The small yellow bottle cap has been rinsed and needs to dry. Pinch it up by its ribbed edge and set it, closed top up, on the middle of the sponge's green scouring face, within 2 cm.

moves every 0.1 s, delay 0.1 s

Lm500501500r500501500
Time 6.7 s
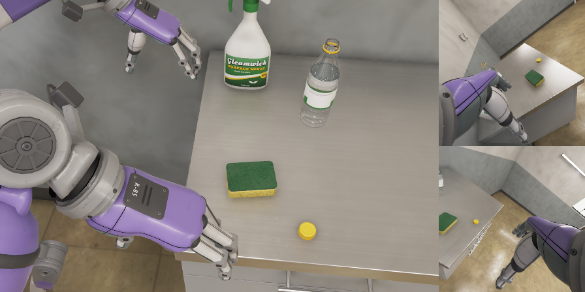C551 R484607306500600500599500489096t515488623i521606624m504606625r487607622e420596257 L471624401500600500401500511096t515512623i521394624m504394625r488393622e420609466

L505501495t500494501i500506501m500506500r500506500
L514503488t500489501i500511501m500512500r500512500
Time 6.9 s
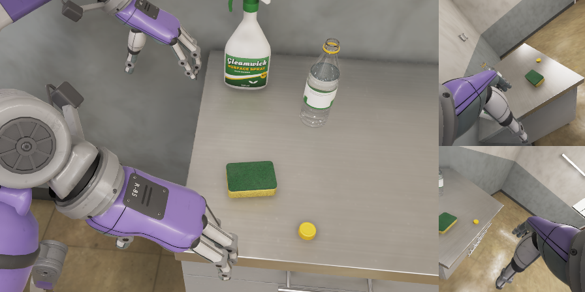C551 R484606306500600500599500489096t515488623i521606624m504606625r487607622e420596257 L472624400500600500401500511096t515510624i521396625m504396625r488396622e421609466

L525505479t500488501i500512501m500512500r500512500
L535508471t500487500i500512500m500512500r500512500
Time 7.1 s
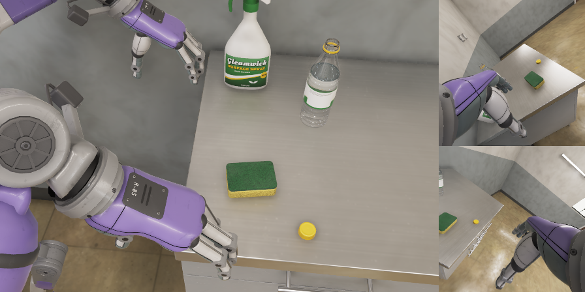C551 R484606306500600500599500489096t515488623i521606624m504606625r487607622e420596257 L476625396500600500401500511081t515502624i521405626m504405625r488405622e425610462

L541510466t500488500i500511500m500512500r500512500
L542510465t500488500i500510500m500512500r500512500
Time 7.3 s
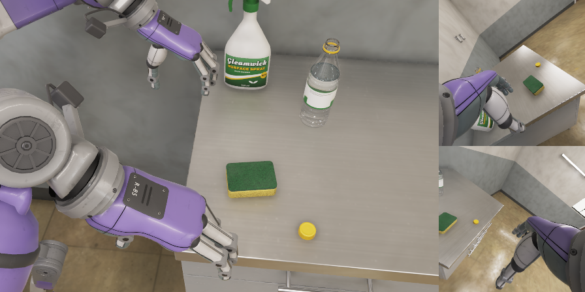C551 R484607306500600500599500489096t515488623i521606624m504606625r487607622e420596257 L485627390499600500401499511066t515494624i521413626m504412625r488412622e432611455

L542510465t500494500i500502500m500502500r500506500
L542511464t501481498i500509499m500504499r500503500e525500462
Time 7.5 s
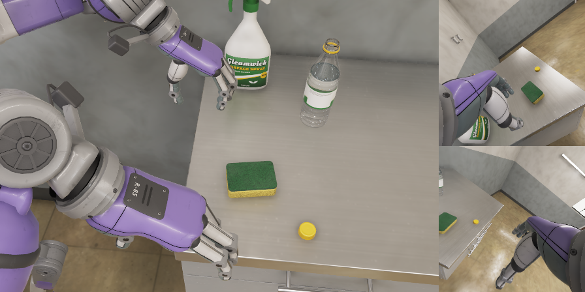C551 R484607306500600500599500489096t515488623i521606624m504606625r487607622e420596257 L491628384499600500401499511056t515489624i521417626m504418625r488418622e435611451

L543513464t500498500i500503500m500502500e522500461
L542513465t500490499i500508500m500507500r500501500e519500461
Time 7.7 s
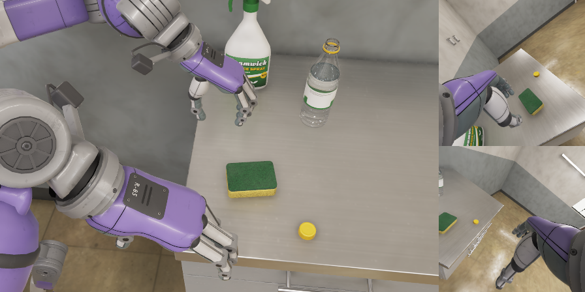C551 R484606306500600500599500489096t515488623i521606624m504606625r487607622e420596257 L502631375499600500401499511043t516479624i521422625m504419625r488419622e443611439

L542515465t499507500i500498500m500501500
L542517465t500506500i500498500
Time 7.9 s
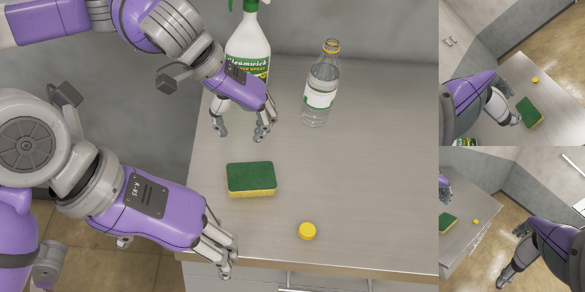C551 R484607306500600500599500489096t515488623i521606624m504606625r487607622e420596257 L510634368499600500401499511041t515479624i521424625m504422625r488419622e446611430

L542519465m500498500
L541521466
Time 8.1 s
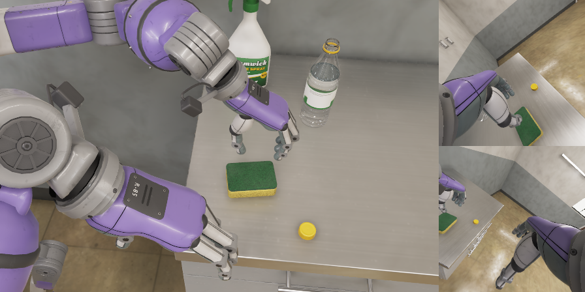C551 R484607306500600500599500489096t515488623i521606624m504606625r487607622e420596257 L518638361499600500401499511050t515485624i521421625m504420625r488419622e449612420

L539524467
L538528469
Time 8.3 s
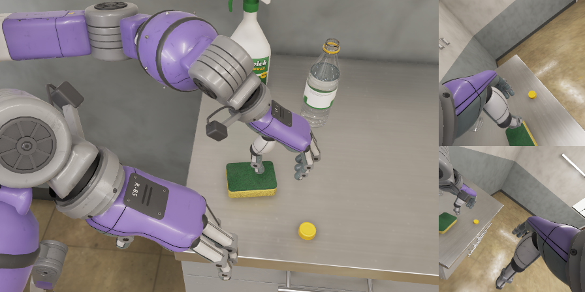C551 R484607306500600500599500489096t515488623i521606624m504606625r487607622e420596257 L524641355499600500401499511050t515486624i521421625m504420625r488419622e450612414

L533531473
L525531480
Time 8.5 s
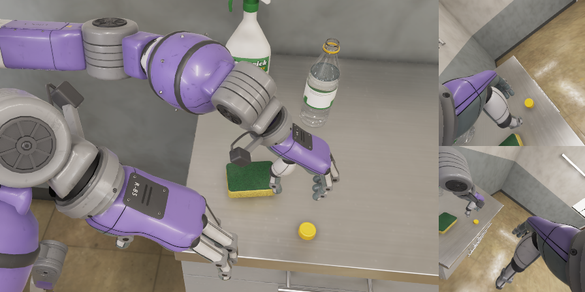C551 R484607306500600500599500489096t515488623i521606624m504606625r487607622e420596257 L533649348498600500401498511051t515486624i521421625m504420625r488419622e450612396

L516528488
L508523494
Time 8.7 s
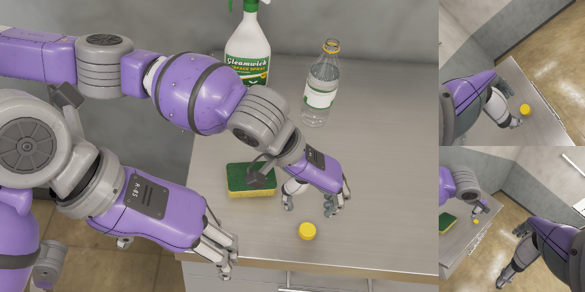C551 R484607306500600500599500489096t515488623i521606624m504606625r487607622e420596257 L537655345499600500401499511051t515486624i521421625m504420625r488419622e449613387

L504516498
hold
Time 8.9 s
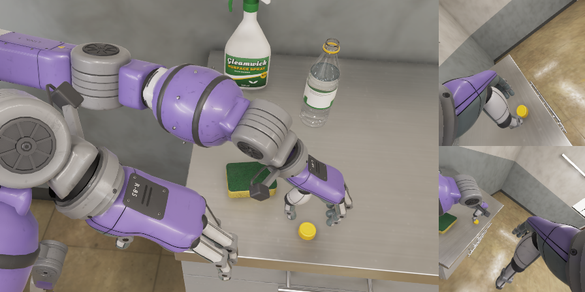C551 R484606306500600500599500489096t515488623i521606624m504606625r487607622e420596257 L537659344499600500401499511051t515486624i521421625m504420625r488419622e448614385

hold
hold
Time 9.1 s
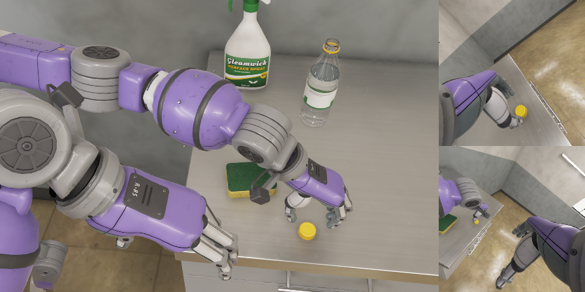C551 R484606306500600500599500489096t515488623i521606624m504606625r487607622e420596257 L538659344500600500401500511051t515486624i521421625m504420625r488419622e448614385

L500502500
L501510500e499500500
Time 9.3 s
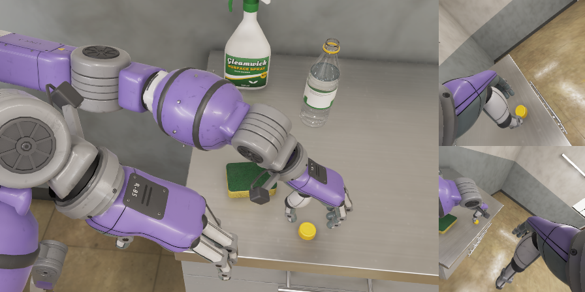C551 R484606306500600500599500489096t515488623i521606624m504606625r487607622e420596257 L538659344500600500401500511051t515486624i521421625m504420625r488419622e448614385

L501518501
L502522501
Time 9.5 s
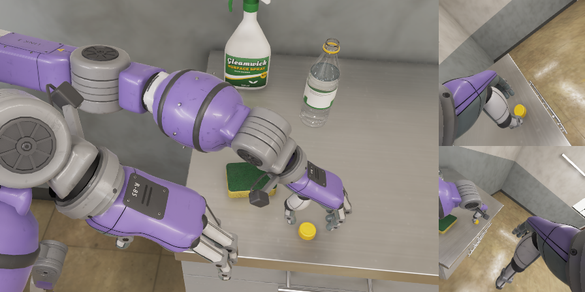C551 R484607306500600500599500489096t515488623i521606624m504606625r487607622e420596257 L538663344500600500401500511051t515486624i521421625m504420625r488419622e448615385

L500522500
L500517499
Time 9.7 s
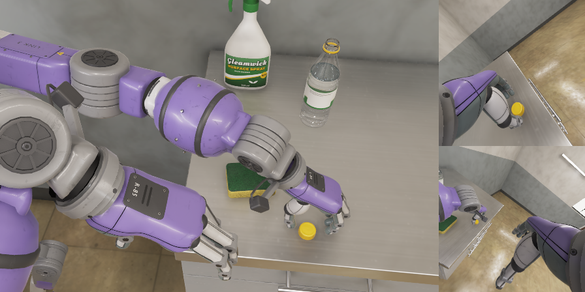C551 R484607306500600500599500489096t515488623i521606624m504606625r487607622e420596257 L538667344500600500401500511051t515486624i521421625m504420625r488419622e448617383

L500510500
L500504499
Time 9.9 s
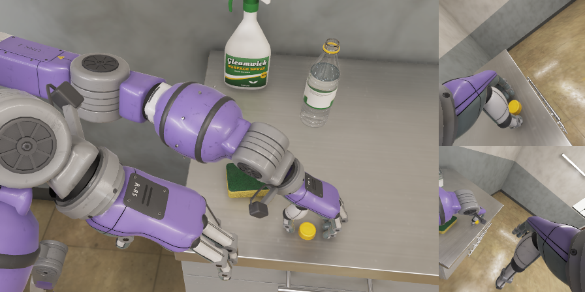C551 R484607306500600500599500489096t515488623i521606624m504606625r487607622e420596257 L538670344500600500401500511051t515486624i521421625m504420625r488419622e448618383

hold
L500501500
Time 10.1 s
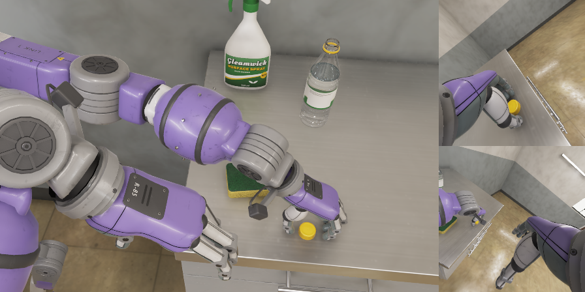C551 R484606306500600500599500489096t515488623i521606624m504606625r487607622e420596257 L538670344500600500401500511051t515486624i521421625m504420625r488419622e448618382

hold
Lt500497500i500503500m500502500r500503500
Lt500491500i500508500m500508500r500508500
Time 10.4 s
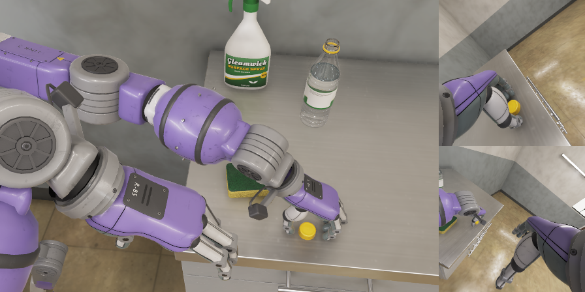C551 R484606306500600500599500489096t515488623i521606624m504606625r487607622e420596257 L538670344500600500401500511050t515486624i521421625m504420625r488419622e448618383

Lt500488500i500512500m500512500r500512500
Lt500489500i500512500m500512500r500512500
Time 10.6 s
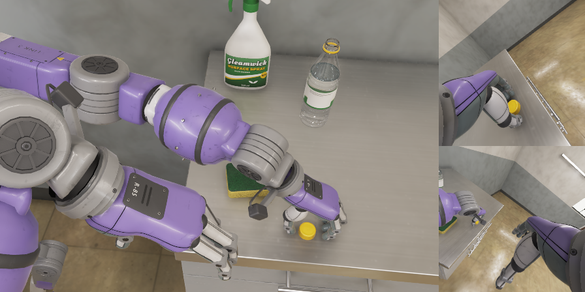C551 R484606306500600500599500489096t515488623i521606624m504606625r487607622e420596257 L538670344500600500401500511040t515481624i521425626m504425625r488425622e448618383

Lt500490500m500510500r500507500
Lt500501500i500506500m500502500r500505500
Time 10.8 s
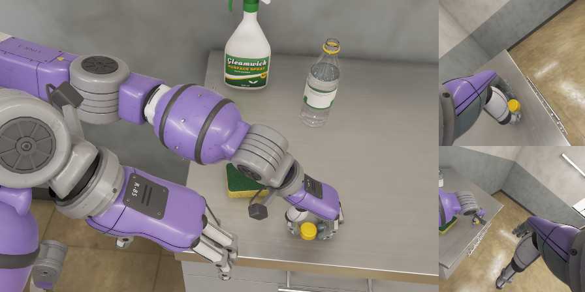C551 R484606306500600500599500489096t515488623i521606624m504606625r487607622e420596257 L538670344500600500401500511029t515475624i521431626m504432625r488431622e448618383

Lt500499499i500502499r500505500
Lt500493498i500504499m500502499
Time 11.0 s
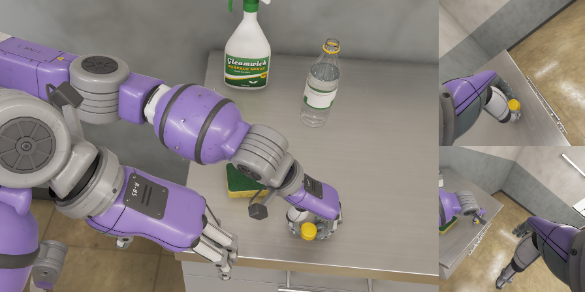C551 R484606306500600500599500489096t515488623i521606624m504606625r487607622e420596257 L538670344500600500401500511027t516475625i521434626m504433626r488435622e448618383

Lt501486497i500506498m500503499
Lm500504498
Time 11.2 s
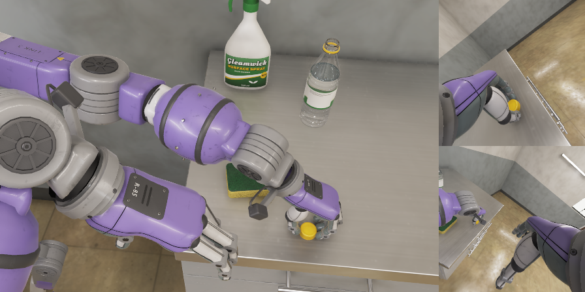C551 R484607306500600500599500489096t515488623i521606624m504606625r487607622e420596257 L538670344500600500401500511025t516474624i521434625m504433625r488438622e448618383

Lt500487497i500508498m500506498r500501500
Li499509498
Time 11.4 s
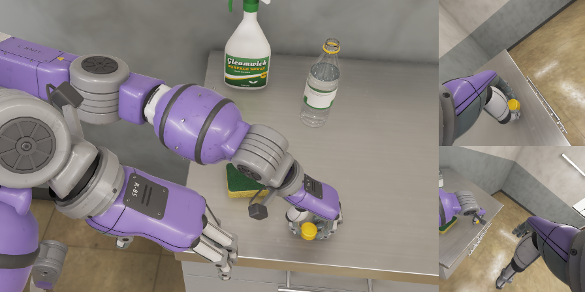C551 R484606306500600500599500489096t515488623i521606624m504606625r487607622e420596257 L538670344500600500401500511024t516473624i521434625m504433625r488439622e448618383

Lr500501500
hold
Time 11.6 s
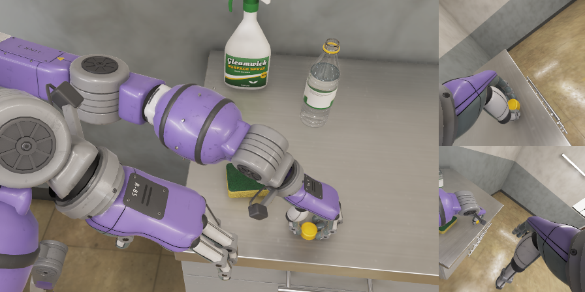C551 R484606306500600500599500489096t515488623i521606624m504606625r487607622e420596257 L538670344500600500401500511024t516473624i521434625m504433625r488439622e448618383

hold
L500495501
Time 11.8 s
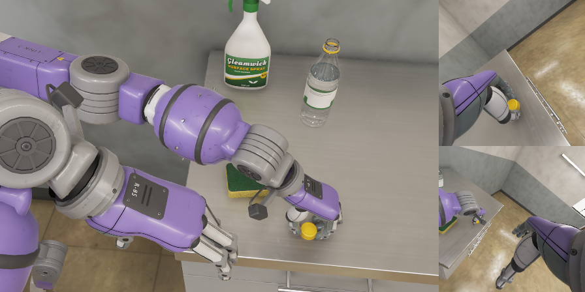C551 R484606306500600500599500489096t515488623i521606624m504606625r487607622e420596257 L538670344500600500401500511024t515473624i521434625m504433625r488440622e448618383

L499487502
L496477505t501489497i500506498
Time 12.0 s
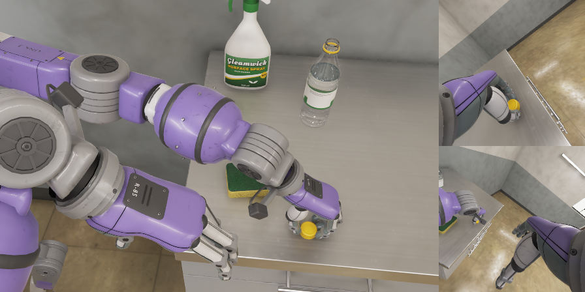C551 R484607306500600500599500489096t515488623i521606624m504606625r487607622e420596257 L538668344500600500401500511024t515473624i521435625m504433625r488440622e448617384

L492471509t500491498i500505499m501504499
L486471516t500490498i500506499e506490547
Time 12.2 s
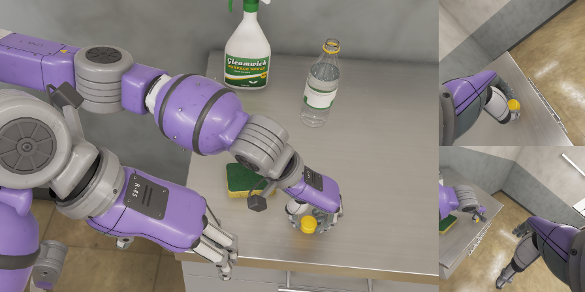C551 R484606306500600500599500489096t515488623i521606624m504606625r487607622e420596257 L537662346500600500401500511024t515473624i521434625m504433625r488440622e450616391

L479474523t500489497m501505498
L473482529t501487497i500508498
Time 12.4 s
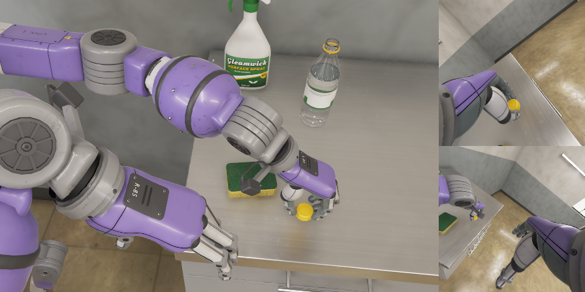C551 R484607306500600500599500489096t515488623i521606624m504606625r487607622e420596257 L533657351501600500401501511024t515473624i521435626m504433625r488440622e451614403

L471488532t501486496m500506498
L469495534
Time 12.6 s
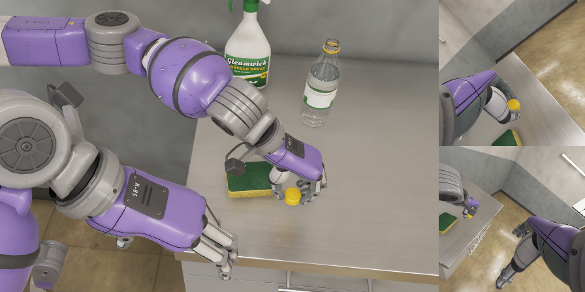C551 R484607306500600500599500489096t515488623i521606624m504606625r487607622e420596257 L527654357501600500401501511024t515473624i522435626m504433625r488440622e450614414

L469500533
L473504529
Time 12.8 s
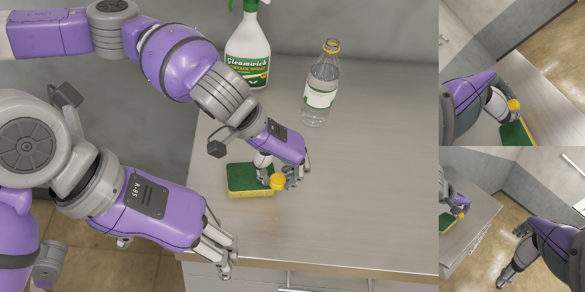C551 R484607306500600500599500489096t515488623i521606624m504606625r487607622e420596257 L520654364501600500401501511024t515473624i522435626m504433625r488440622e448616425

L478507524
L485510516
